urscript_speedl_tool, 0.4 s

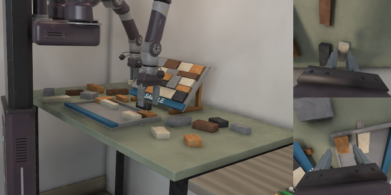R 24 342 1448, -1 100 0, -78 -1 -63, 65. L -52 347 2009, 1 100 0, -46 0 89, 28. Base. Camera 413, 1 22 98, 100 -5 0

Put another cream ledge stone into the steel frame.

speedl(in_tool([0.000, 0.000, -0.019, 0.00, 0.01, 0.00]), a=5) # right
rq_move(78) # right
speedl(in_tool([0.177, -0.156, -0.057, -0.01, 0.00, 1.36]), a=5) # left
rq_move(208) # left
set_base([0.000, 0.000, 0.000])
